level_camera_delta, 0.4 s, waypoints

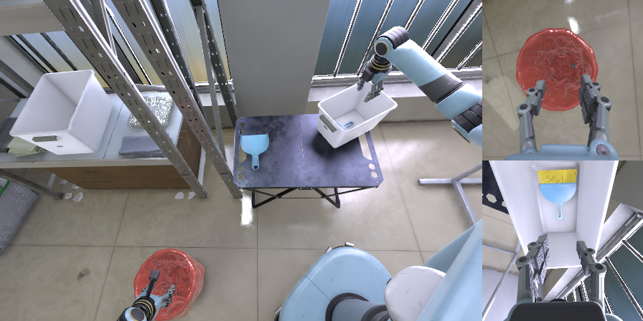R 417 697 648, 7 99 10, -46 -6 89, 46. L -361 877 -22, -8 94 34, 95 17 -26, 55. Camera 1287, -8 88 47, 100 9 0

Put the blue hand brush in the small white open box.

R500447500499500499500 L500500500
